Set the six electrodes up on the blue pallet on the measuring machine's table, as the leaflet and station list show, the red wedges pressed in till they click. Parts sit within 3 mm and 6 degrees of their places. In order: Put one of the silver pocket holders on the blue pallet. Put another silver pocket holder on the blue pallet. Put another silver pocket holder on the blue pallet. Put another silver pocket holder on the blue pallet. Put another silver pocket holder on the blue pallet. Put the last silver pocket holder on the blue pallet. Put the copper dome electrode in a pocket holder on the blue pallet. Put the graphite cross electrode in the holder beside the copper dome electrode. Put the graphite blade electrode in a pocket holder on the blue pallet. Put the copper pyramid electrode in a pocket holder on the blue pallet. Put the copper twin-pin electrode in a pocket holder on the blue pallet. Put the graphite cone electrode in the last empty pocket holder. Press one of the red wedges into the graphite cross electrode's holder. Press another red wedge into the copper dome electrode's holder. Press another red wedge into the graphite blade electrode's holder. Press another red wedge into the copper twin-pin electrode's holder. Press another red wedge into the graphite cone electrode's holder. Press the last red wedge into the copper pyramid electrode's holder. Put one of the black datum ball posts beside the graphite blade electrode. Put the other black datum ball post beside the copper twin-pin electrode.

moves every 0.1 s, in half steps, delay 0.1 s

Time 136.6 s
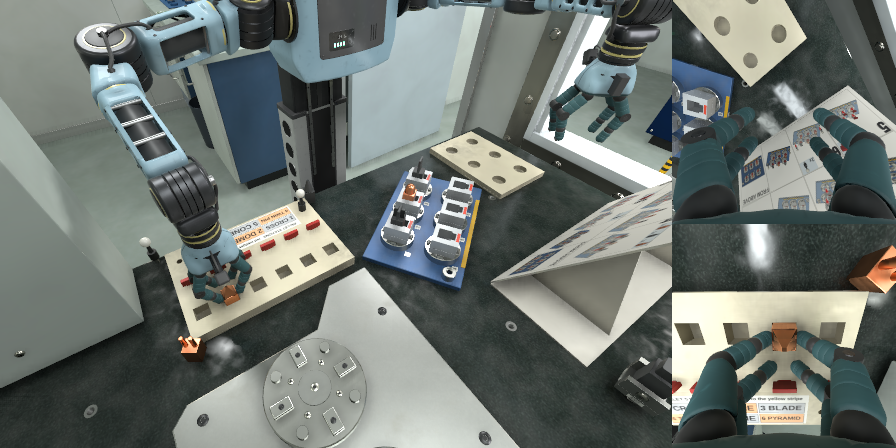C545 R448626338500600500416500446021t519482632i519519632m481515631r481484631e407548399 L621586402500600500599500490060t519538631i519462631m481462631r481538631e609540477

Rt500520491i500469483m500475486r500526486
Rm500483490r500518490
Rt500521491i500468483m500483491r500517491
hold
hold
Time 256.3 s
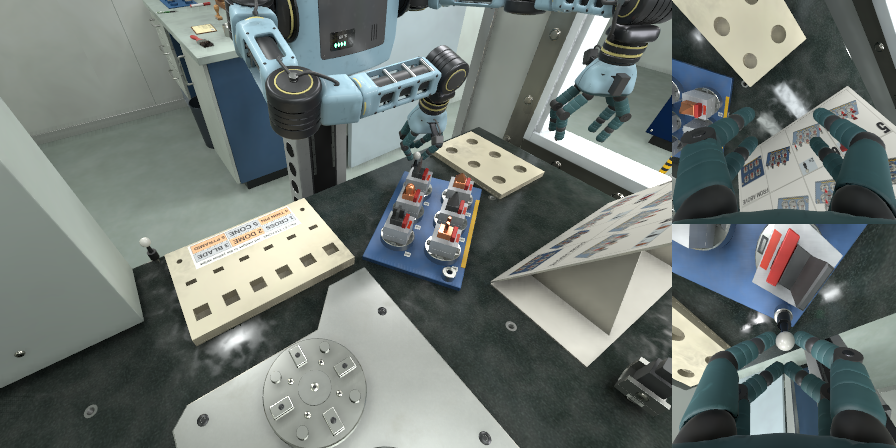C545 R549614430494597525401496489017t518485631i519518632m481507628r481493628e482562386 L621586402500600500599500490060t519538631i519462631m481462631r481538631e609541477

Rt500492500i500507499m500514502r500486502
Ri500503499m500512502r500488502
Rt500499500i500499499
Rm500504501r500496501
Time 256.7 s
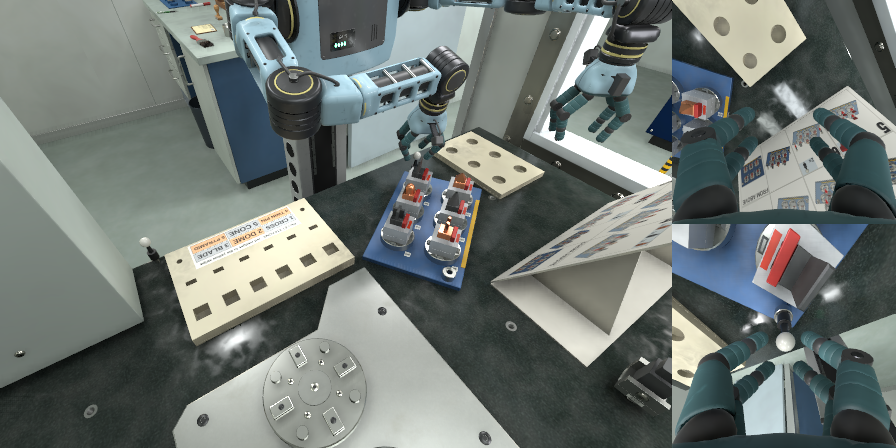C545 R549615430494597525401496489034t518476631i519526631m481520630r481480630e482562386 L621586402500600500599500490060t519538631i519462631m481462631r481538631e609541477

Ri500499500
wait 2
R496484503
R496466503
R498438500
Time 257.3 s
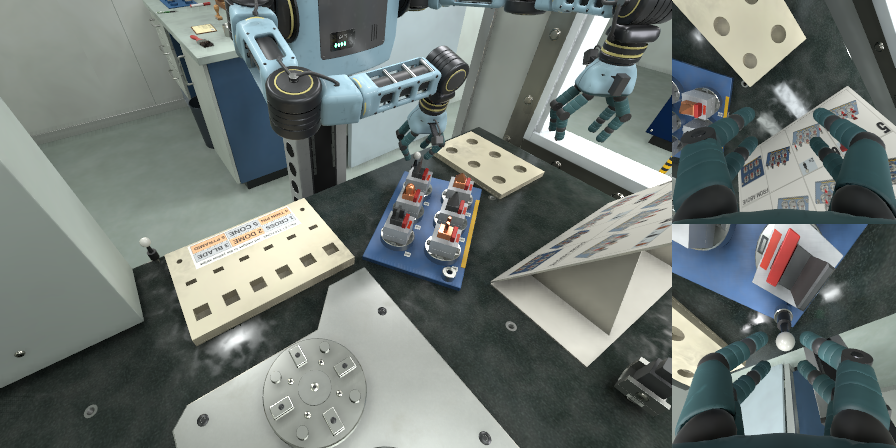C545 R549614430494597525401496489032t518476631i519524631m481523631r481477631e482562386 L621586402500600500599500490060t519538631i519462631m481462631r481538631e609541477

R498418500
R498400500
R498390502
R498392502
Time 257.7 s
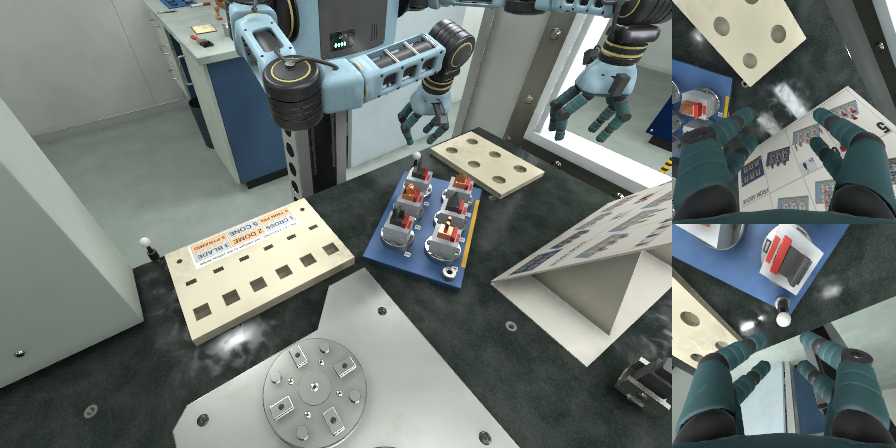C545 R549601430494597525401497489032t518476631i519524631m481523631r481476631e483556385 L621586402500600500599500490060t519538631i519462631m481462631r481538631e609541477

R498400502
R496422503
R496444503
R498470500
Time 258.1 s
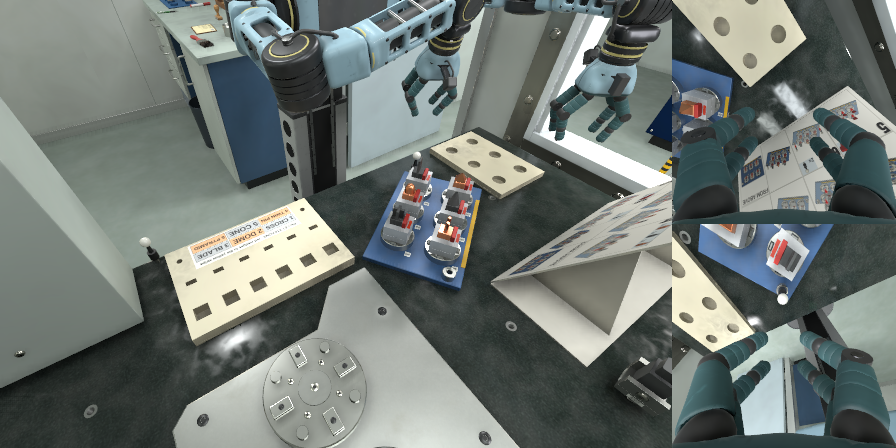C545 R549583430494597524401497489032t518476631i519524631m481523631r481476631e485548385 L621586402500600500599500490060t519538631i519462631m481462631r481538631e609541477

R498486500
hold
hold
hold
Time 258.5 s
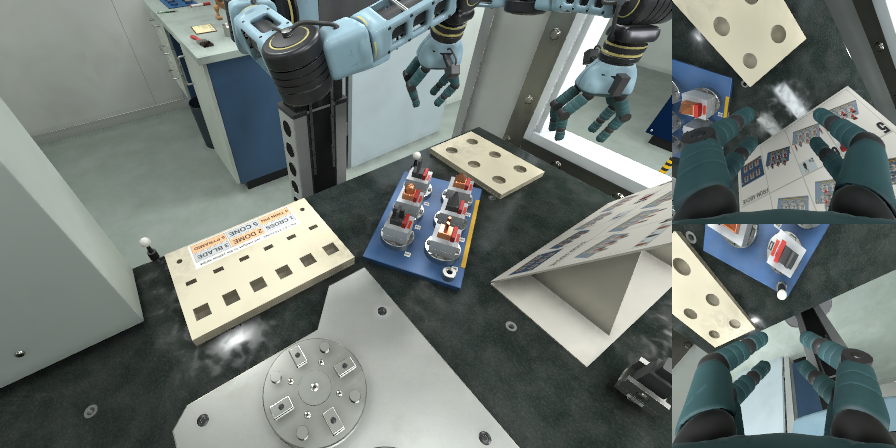C545 R549579430494597525401496489032t518476631i519524631m481523631r481476631e486546385 L621586402500600500599500490060t519538631i519462631m481462631r481538631e609541477

R498500498
R496502489498508500500
R492506467496522503500
R485512440494542503500
R477516413493560505500
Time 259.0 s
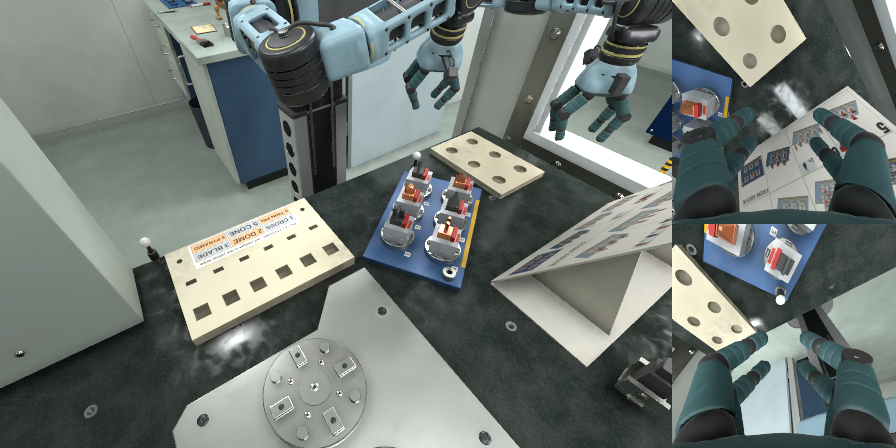C545 R549580427495597524400495497032t518476631i519524631m481523631r481476631e484546385 L621586402500600500599500490060t519538631i519462631m481462631r481538631e609541477

R464522387491580508500
R450526363490596510500e404498474
R430530342488612510500e384496478
R405532328488626512500e365492485
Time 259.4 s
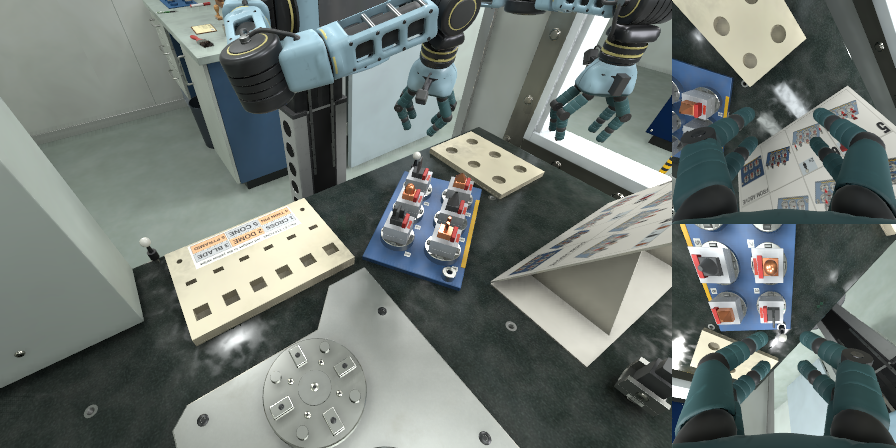C545 R543584405501598520411492546032t518476631i519524631m481523631r481476631e471547380 L621586402500600500599500490060t519538631i519462631m481462631r481538631e609541477

R377534320488640512500
R349534319488650512500
R320534328486658511500e337498533
R294532343486662511500e336492551
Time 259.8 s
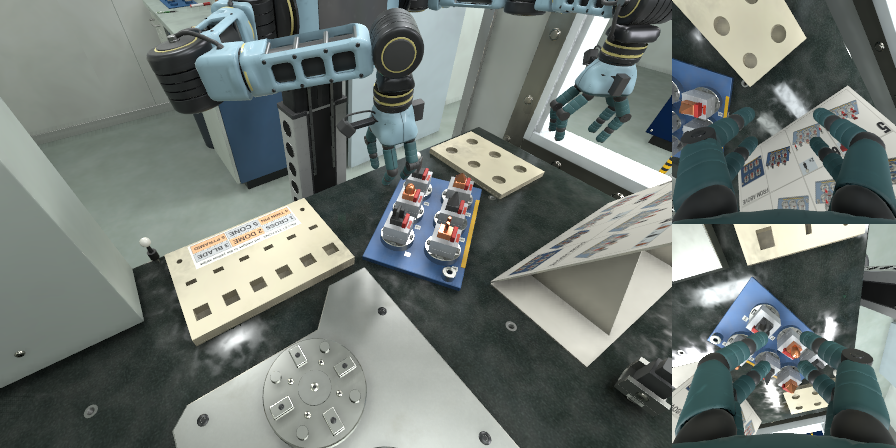C545 R521591373507599509478492597032t518476631i519524631m481523631r481476631e445546379 L621586402500600500599500490060t519538631i519462631m481462631r481538631e609541477

R271530363486664511500e341486568
R256528390485664509500
R246524418485662507500
R243520449485656505500
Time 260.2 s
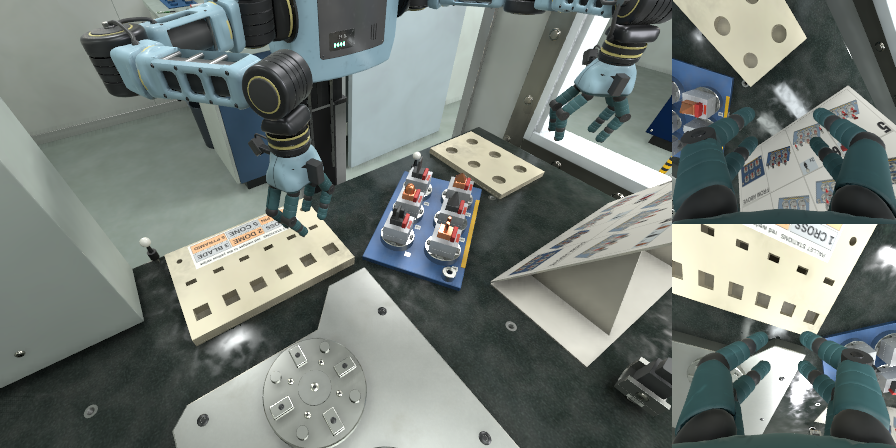C545 R481596349505600495570501571032t518476631i519524631m481524631r481476631e416545391 L621586402500600500599500490060t519538631i519462631m481462631r481538631e609541477

R249516479483650505500
R263512505482640503500e414488623
R283508524482628503500e434492619
R310504537484612503500e449496613
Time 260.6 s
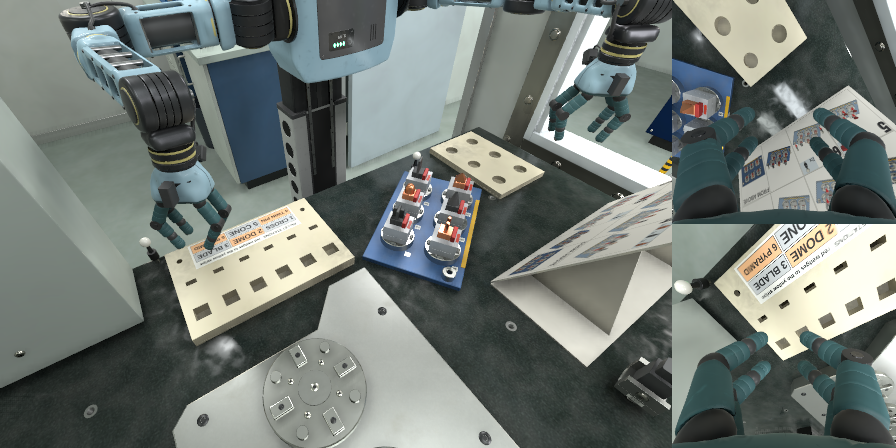C545 R437600345494599485599504489032t518476631i519524631m481523631r481476631e396542412 L621586402500600500599500490060t519538631i519462631m481462631r481538631e609541477

R335502545484598503500e466496595
R366502548486582502500
R396500545488564502500
R429500535492544503500
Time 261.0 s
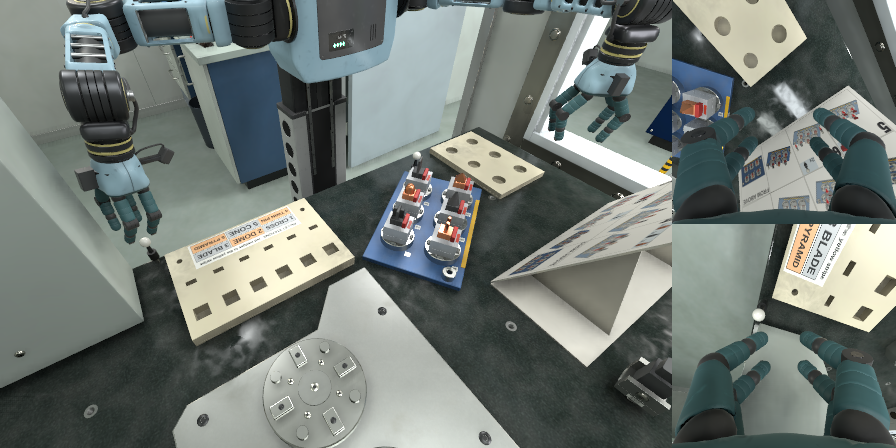C545 R408600352484597483576501435032t518476631i519524631m481523631r481476631e389542431 L621586402500600500599500490060t519538631i519462631m481462631r481538631e609541477

R459498521496526503500
R482498511
R495498505
hold
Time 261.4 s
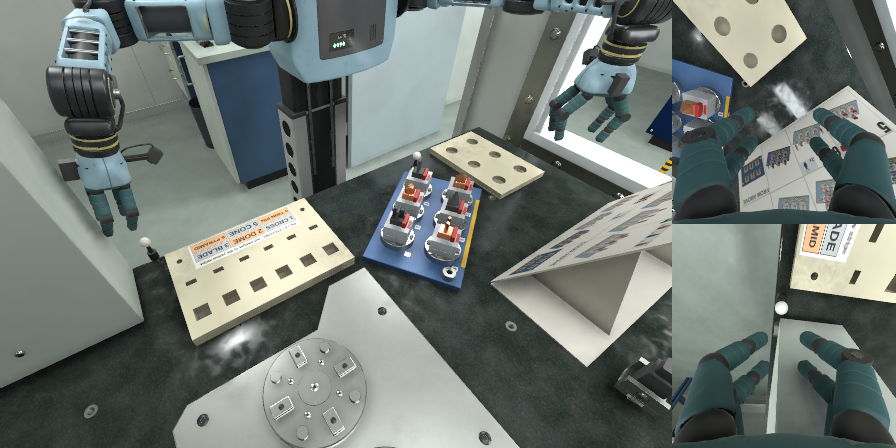C545 R401600356480597483565500424032t518476631i519524631m481523631r481476631e388541437 L621586402500600500599500490060t519538631i519462631m481462631r481538631e609541477

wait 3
R503498504
hold
R503498506
hold
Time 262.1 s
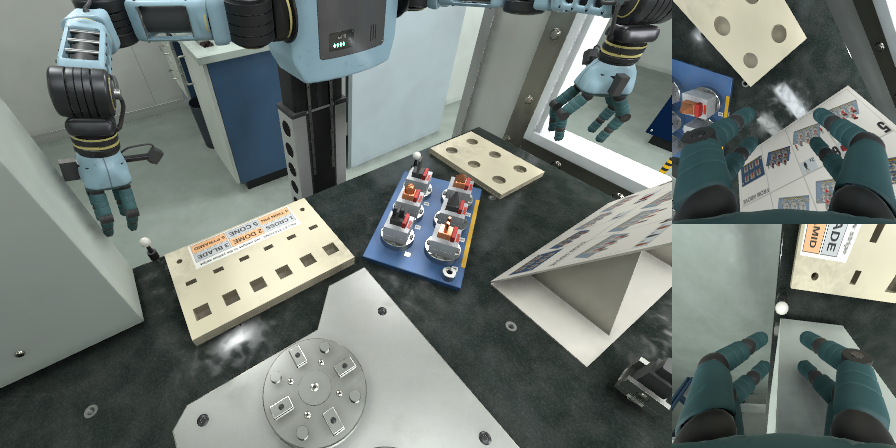C545 R401600356480597483565500424032t518476631i519524631m481523631r481476631e388541438 L621586402500600500599500490060t519538631i519462631m481462631r481538631e609541477

hold
R500498502
hold
R500508502
R500522502
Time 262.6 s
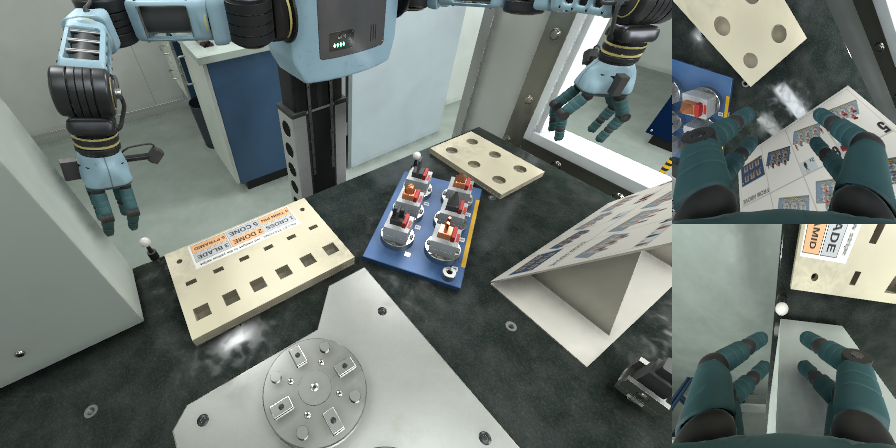C545 R401600356480597483565500424032t518476631i519524631m481523631r481476631e387541438 L621586402500600500599500490060t519538631i519462631m481462631r481538631e609541477

R500532502500502500500
R500536502
R500528502
R500516502
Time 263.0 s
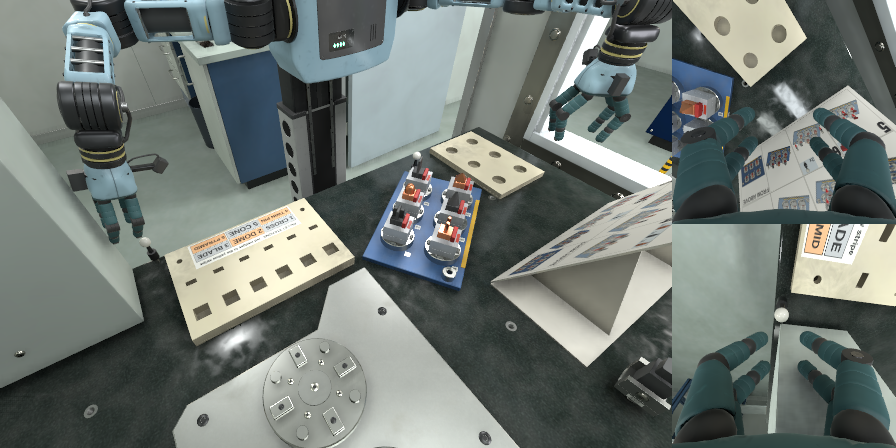C545 R401606356480597484565500424032t518476631i519524631m481523631r481476631e388541437 L621586402500600500599500490060t519538631i519462631m481462631r481538631e609541477

hold
R501500504498500498500
hold
hold
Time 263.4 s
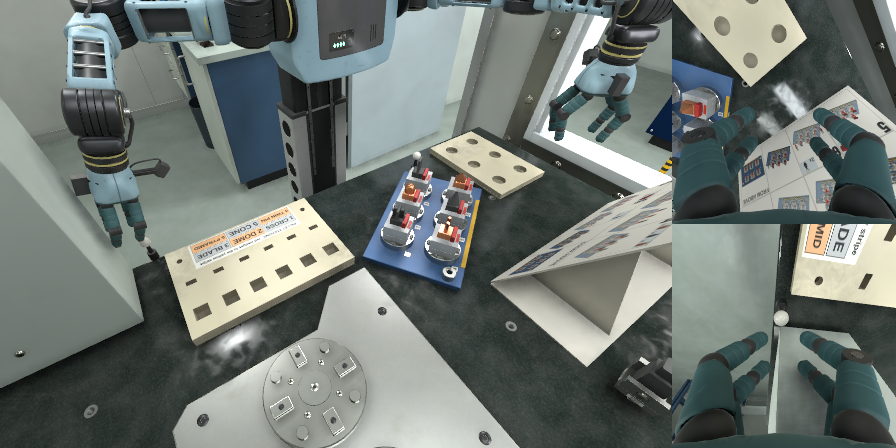C545 R401608356480597483565500424032t518476631i519524631m481523631r481476631e388541436 L621586402500600500599500490060t519538631i519462631m481462631r481538631e609541477

hold
R501510504
R501522508e500508498
R501534508
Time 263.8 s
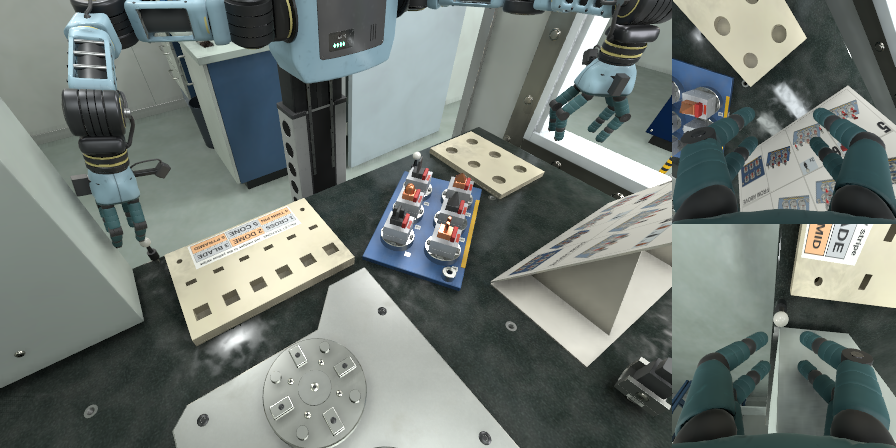C545 R401609356481597483564499424032t518476631i519524631m481523631r481476631e388541437 L621586402500600500599500490060t519538631i519462631m481462631r481538631e609541477

R501540506
R501538504
R500532502
R499518504
